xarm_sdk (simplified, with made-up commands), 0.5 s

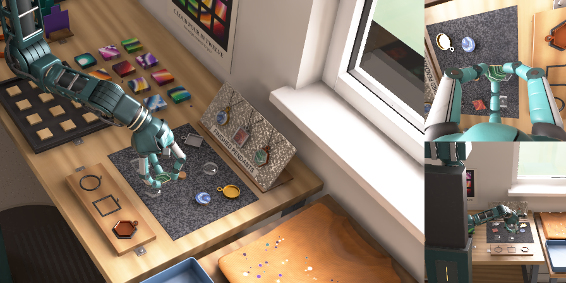R 297 -335 69, 18 -25 -95, -85 45 -28, 33, tips 0 -24 152, 22 13 152, -22 13 152. Base. Camera -185 -1383 1300, 36 62 -69, 90 -44 7
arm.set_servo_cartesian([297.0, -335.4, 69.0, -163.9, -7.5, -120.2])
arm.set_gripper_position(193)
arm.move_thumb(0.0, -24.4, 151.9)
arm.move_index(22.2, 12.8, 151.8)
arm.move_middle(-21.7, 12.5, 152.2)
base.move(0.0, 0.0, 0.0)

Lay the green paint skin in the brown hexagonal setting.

arm.set_servo_cartesian([179.9, -409.7, 57.5, -176.0, -1.9, -138.4])
arm.set_gripper_position(105)
arm.move_thumb(0.0, -20.4, 149.9)
arm.move_index(18.0, 10.5, 150.4)
arm.move_middle(-16.9, 9.7, 150.3)
base.move(0.1, 0.0, 0.0)
